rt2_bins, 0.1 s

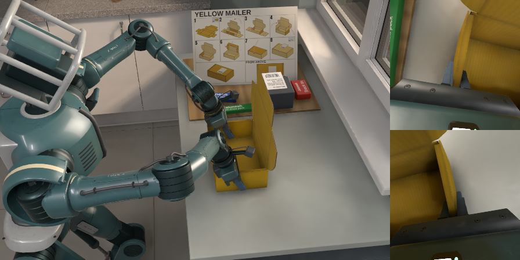R 554 3 20, 42 0 -91, 0 -100 1, 9. L 552 248 21, 43 0 -90, 0 -100 0, 9. Base. Camera 385 -947 1056, 3 77 -64, 100 -8 -5

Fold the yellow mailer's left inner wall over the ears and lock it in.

0 132 135 129 128 128 128 240 132 135 128 128 128 128 240 128 128 128
